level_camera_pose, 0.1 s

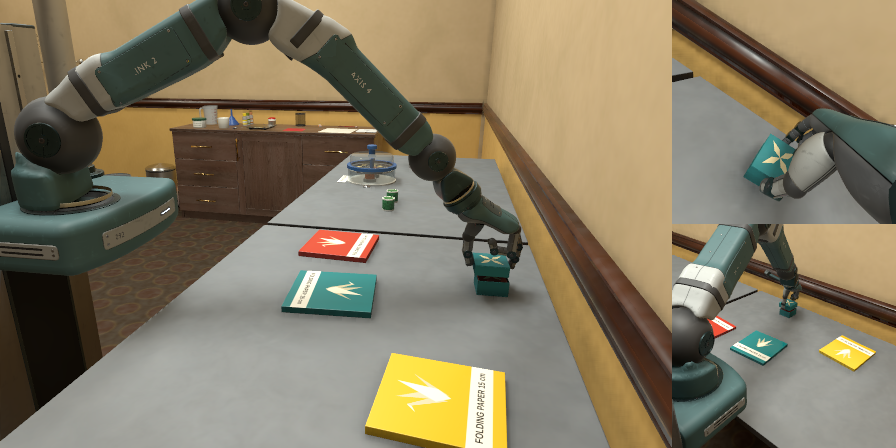R 282 336 804, 6 97 22, 98 -1 -21, 37, tips 16 10 124, 15 82 126, 6 44 72. Camera 1175, 0 31 95, 100 0 0
R571584451506597522598499479037t500500500i500500500m500500500

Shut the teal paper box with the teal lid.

R572585451507597522598498480035t500502500i500499500m500500501
